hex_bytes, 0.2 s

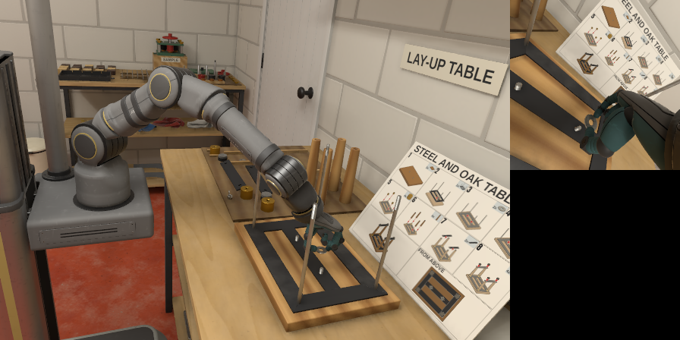R 188 488 699, 0 100 0, 98 0 18, 11, tips 14 22 91, 15 55 92, 5 38 53. Base. Camera 571, 4 40 92, 100 -9 0

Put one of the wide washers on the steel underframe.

7F182385480F810814FFF800800800800800800800800800800800800
